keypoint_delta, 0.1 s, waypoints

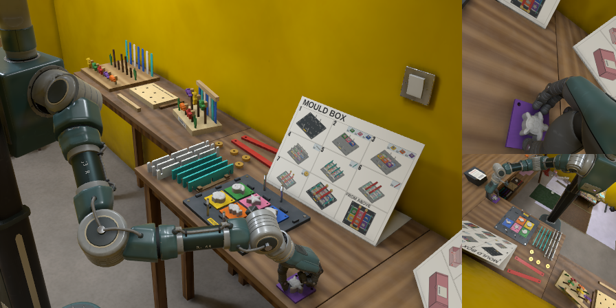R 172 811 801, 0 100 0, 94 0 34, 43, tips 15 18 124, 23 75 125, 7 76 125, -10 40 66, -22 39 59. Base. Camera 833, 1 50 87, 100 -2 0

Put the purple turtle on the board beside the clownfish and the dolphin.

R501500500510501503489501496t500506500i500496500m500495500r500500500l500500500 B500500500
